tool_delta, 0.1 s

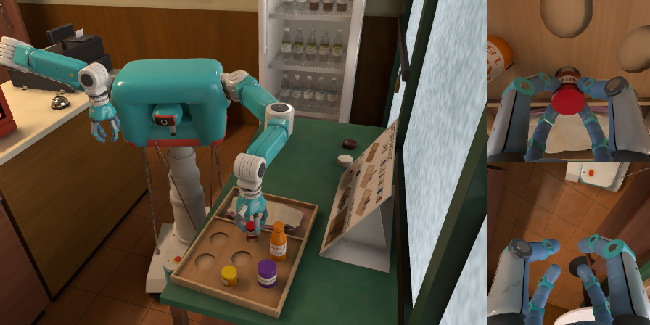R -479 620 1116, -1 100 0, 83 1 -55, 32, tips 0 -22 123, 23 0 123, 0 23 123, -23 0 123. L 1 777 825, 1 100 0, -93 0 -37, 29, tips 0 21 123, 22 0 122, 0 -21 123, -21 0 123. Base. Camera 841, -2 55 83, 100 3 0

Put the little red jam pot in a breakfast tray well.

R500500500500500500501i500500501m500500500r499500500 L500499504500500500485t500487494i482500491m500520490r519500491 B500500500
